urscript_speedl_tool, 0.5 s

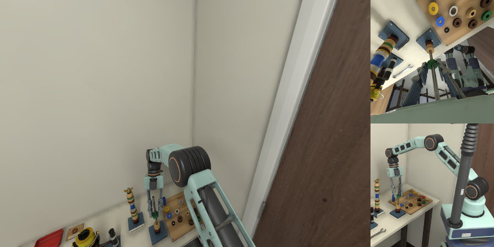R -151 643 410, 4 90 -42, 99 0 10, 30. Base. Camera 800, 0 38 93, 100 0 0

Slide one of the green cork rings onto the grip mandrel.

speedl(in_tool([0.053, 0.001, 0.097, 0.01, -0.36, 0.01]), a=5)
rq_move(209)
set_base([0.000, 0.000, 0.000])
